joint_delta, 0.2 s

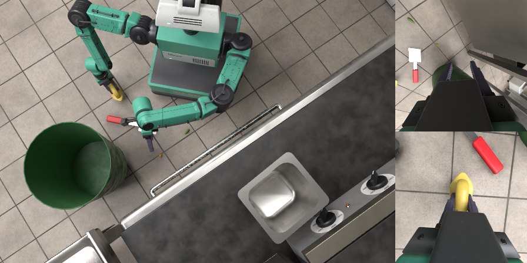R joints 33 102 -98 116 93 -9 -45, 237 -401 69, 27 26 -93, 69 -72 0, 25. L joints 105 -3 -83 61 -108 96 -11, 511 -87 441, 46 10 -88, 83 29 47, 45. Torso joints 113. Camera 610 134 1817, -13 -3 -99, -19 98 0

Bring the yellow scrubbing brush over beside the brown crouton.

R505546542562441459577475 L500501500501500500500500
